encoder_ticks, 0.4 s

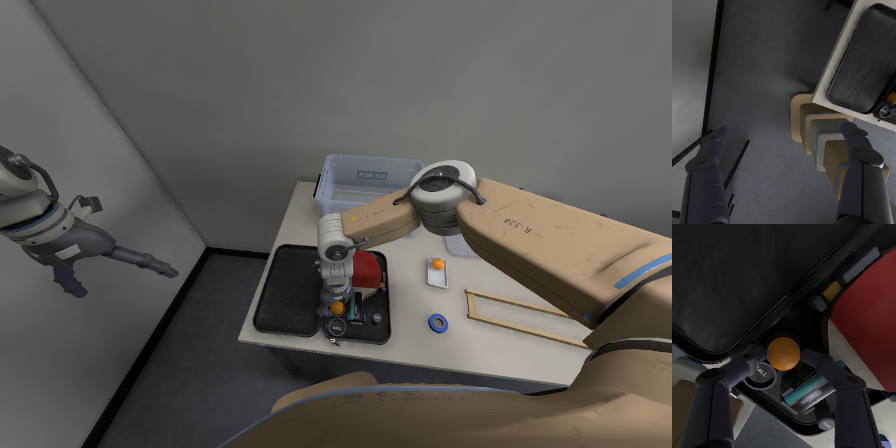R joints 77 0 -118 78 -61 -8 -125, 342 -88 814, 0 -1 -100, 42 -91 1, 39, tips 0 -28 146, 0 27 146. L joints 128 37 -127 109 -68 23 -113, 380 301 1082, 0 0 -100, 0 -100 0, 126, tips 0 75 146, 0 -74 147. Torso joints 589. Base. Head -15 48. Camera 94 -19 1456, 65 -17 -74, -26 -97 0
2924,2046,708,2938,1355,1957,624,39,0,-28,146,0,27,146,3506,2466,599,3291,1271,2314,765,126,0,75,146,0,-74,147,589,0,0,2048,1878,2593

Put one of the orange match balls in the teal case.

2993,2089,749,3047,1300,1973,697,41,0,-28,146,0,29,146,3505,2466,599,3292,1271,2313,766,126,0,75,146,0,-74,147,589,0,0,2048,1879,2593
